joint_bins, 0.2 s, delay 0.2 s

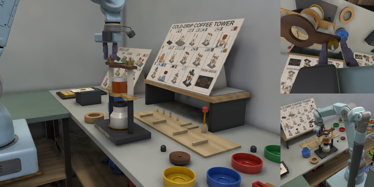R joints 4 14 12 105 -23 71 142, 494 44 1080, 0 0 -100, -46 89 0, 32. Torso joints 501. Camera 115 -840 1146, 48 85 -21, 87 -49 0

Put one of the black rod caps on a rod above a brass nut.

129 126 127 118 124 143 120 112 128
